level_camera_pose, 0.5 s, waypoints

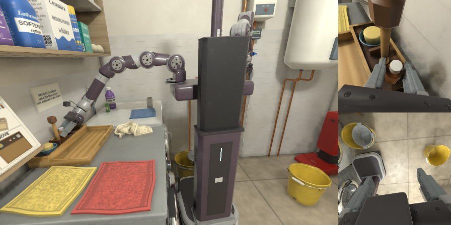R 610 209 1269, 0 100 0, 99 0 14, 94. L -575 343 701, -44 59 -68, -84 1 54, 37. Base. Camera 416, -1 34 94, 100 4 0
R653552567500600500599500514094 L356586425456559432416501554037 B500500500

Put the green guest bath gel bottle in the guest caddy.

L360580432
